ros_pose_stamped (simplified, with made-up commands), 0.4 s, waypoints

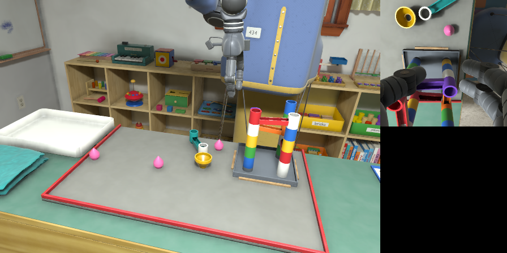R 510 -15 265, -4 8 -100, -98 -17 3, 48, tips 0 -36 176, 15 35 178, -15 34 178. Base. Camera 1354 228 548, -81 -38 -44, -44 90 3
pose: {position: {x: 0.5098, y: -0.0149, z: 0.2647}, orientation: {x: -0.765, y: 0.643, z: 0.042, w: 0.016}}
gripper: {position: 0.0477}
thumb: {thumb_x: 0.0000, thumb_y: -0.0359, thumb_z: 0.1759}
index: {index_x: 0.0152, index_y: 0.0346, index_z: 0.1776}
middle: {middle_x: -0.0152, middle_y: 0.0341, middle_z: 0.1778}
base: {forward: 0.0000, left: 0.0000, turn_left: 0.000}

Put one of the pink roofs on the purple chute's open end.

pose: {position: {x: 0.4957, y: -0.0513, z: 0.1025}, orientation: {x: -0.765, y: 0.644, z: -0.001, w: 0.003}}
gripper: {position: 0.0482}
thumb: {thumb_x: 0.0000, thumb_y: -0.0357, thumb_z: 0.1759}
index: {index_x: 0.0152, index_y: 0.0347, index_z: 0.1776}
middle: {middle_x: -0.0152, middle_y: 0.0335, middle_z: 0.1777}
